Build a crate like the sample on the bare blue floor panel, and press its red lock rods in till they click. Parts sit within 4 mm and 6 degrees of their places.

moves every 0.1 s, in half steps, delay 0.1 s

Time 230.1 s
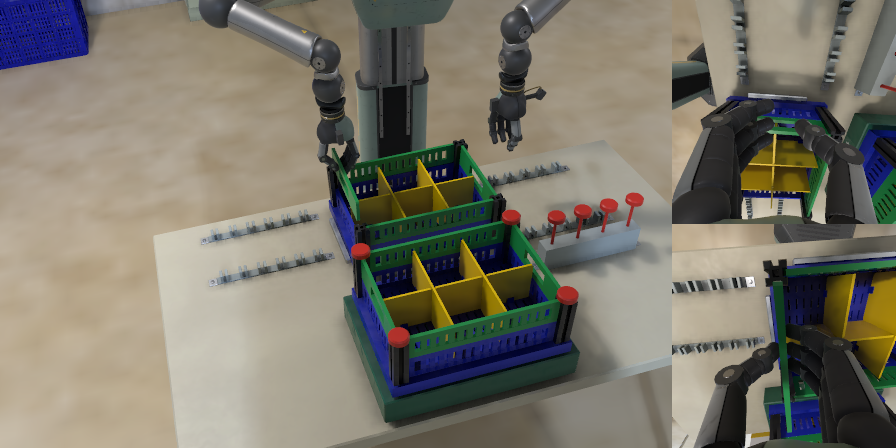C540 R485776628506600504596494527002t500489645i523508646m500508646r477508646e420677657 L593772640500600500527500404024t500522645i523480646m500481646r477480647e647663676

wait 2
R499500504
R499506504500498498500
R502510502
R500510502500498498500
R500508502
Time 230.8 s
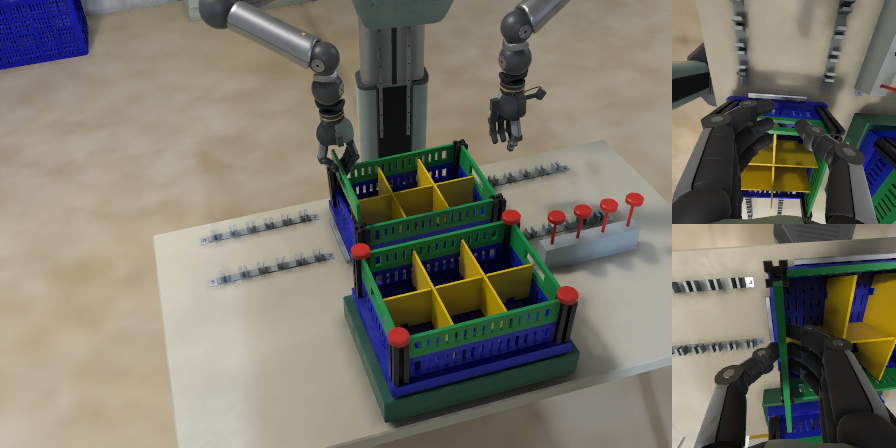C540 R485778628506600504596493528002t500489645i523508646m500508646r477508646e420679657 L593772640500600500527500404024t500522645i523480646m500481646r477480647e647663676

R502508502
R502508502
R500510502i500481490m500486494r500481490
R500508502
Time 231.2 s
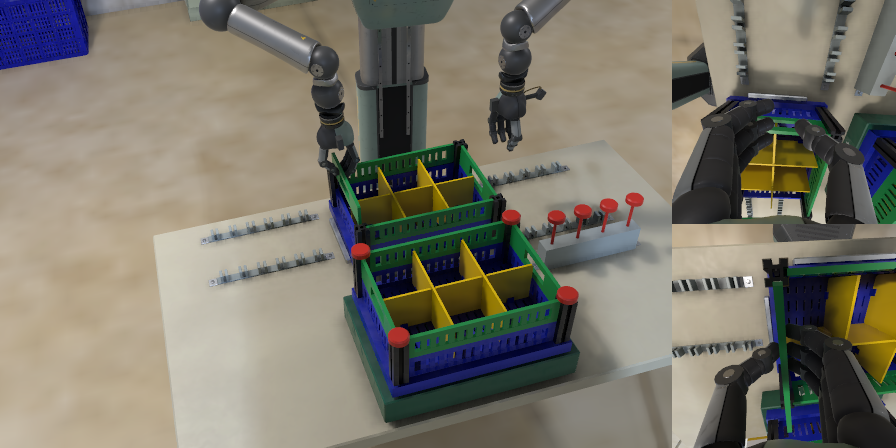C540 R485780628507600505595492529002t500489645i523508646m500508646r477508646e420680657 L593772640500600500527500404024t500522645i523480646m500481646r477480647e647663676

hold
hold
hold
R501512504
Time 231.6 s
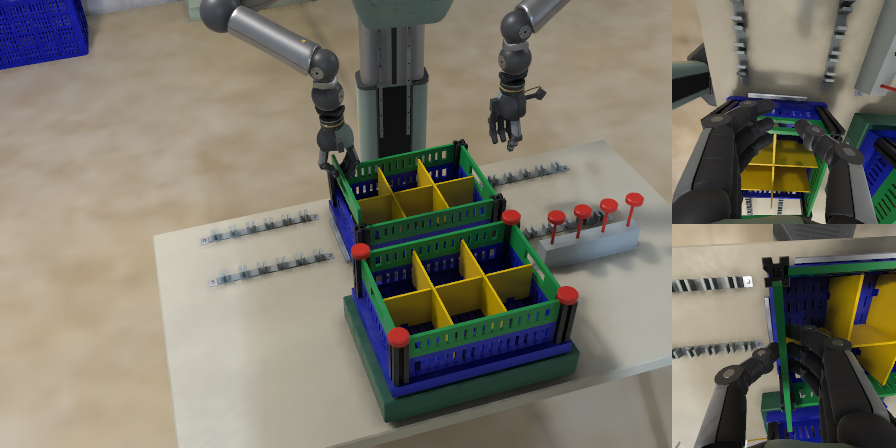C540 R485781628507600505595492529002t500489645i523508646m500508646r477508646e420680657 L593772640500600500527500404024t500522645i523480646m500481646r477480647e647663676

R501530504e510510492
R499540504
R499540504
R499534504
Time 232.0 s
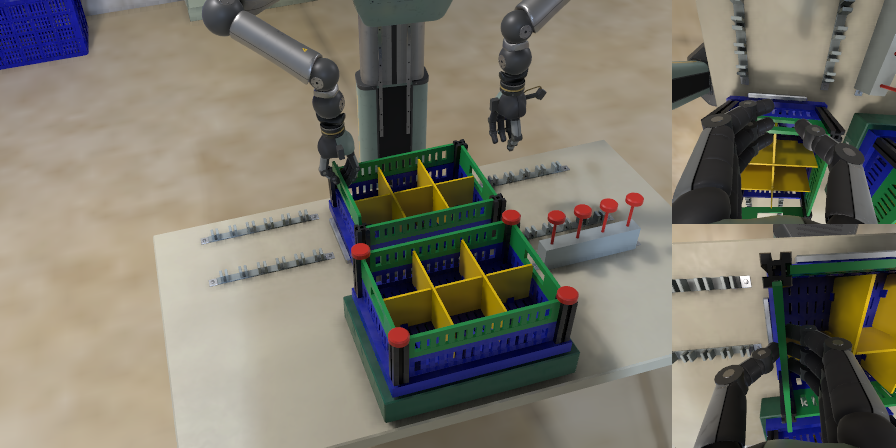C540 R485789628507600505596492529002t500489645i523508646m500508646r477508646e422683656 L593772640500600500527500404024t500522645i523480646m500481646r477480647e646662676

R500522502
R502518502
R499514504
R499508504
